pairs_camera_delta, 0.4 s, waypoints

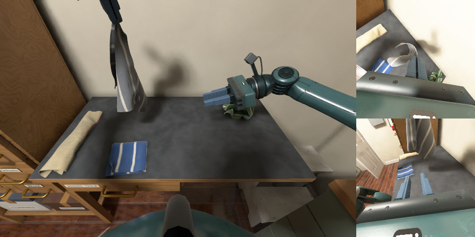R 92 -59 449, -95 22 22, 2 -66 75, 26. L -146 -237 334, -7 21 97, 81 -56 18, 2. Base. Head 0 42. Camera 1289, 0 -74 -67

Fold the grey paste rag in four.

L: position x=-5 y=-4 z=+4 rotation rx=+5.9 ry=-8.9 rz=+13.6 grip=+2
